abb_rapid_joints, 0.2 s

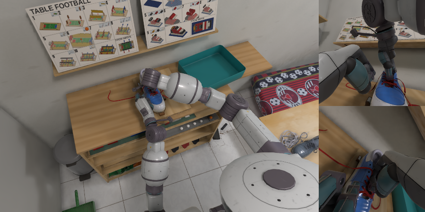R joints 104 12 -63 81 26 -100 52, 894 32 871, -2 -23 -97, 99 -10 0, 0, tips 24 50 134, 28 65 136, 9 55 93. L joints 48 8 -17 116 -32 -39 71, 834 101 897, 86 -29 -41, -51 -49 -71, 0, tips 30 -55 100, 26 -60 154, 8 -55 93. Torso joints 315. Base. Camera 176 271 1826, 51 -20 -84, -37 -93 0
T_ROB_R: MoveAbsJ [104.2,11.9,-63.0,81.0,26.2,-99.6,52.0], vmax, fine, tool0;
T_ROB_R: g_MoveTo 0.0;
T_ROB_R: Set_thumb [24.3,49.9,134.3];
T_ROB_R: Set_index [27.6,65.4,136.1];
T_ROB_R: Set_middle [8.8,54.5,92.9];
T_ROB_L: MoveAbsJ [47.6,8.4,-17.3,116.2,-31.9,-39.1,71.0], vmax, fine, tool0;
T_ROB_L: g_MoveTo 0.0;
T_ROB_L: Set_thumb [29.6,-54.6,99.7];
T_ROB_L: Set_index [25.7,-60.0,153.7];
T_ROB_L: Set_middle [8.5,-54.7,93.1];
Set_torso [315.2];
Set_base [0.0,0.0,0.0];

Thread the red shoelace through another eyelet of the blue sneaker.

T_ROB_R: Set_thumb [24.3,54.3,131.6];
T_ROB_R: Set_index [28.7,61.6,133.3];
T_ROB_R: Set_middle [8.8,54.5,90.9];
T_ROB_L: Set_thumb [29.7,-54.7,99.3];
T_ROB_L: Set_index [25.5,-59.3,153.5];
T_ROB_L: Set_middle [8.5,-54.8,93.1];
Set_base [0.2,0.0,0.0];
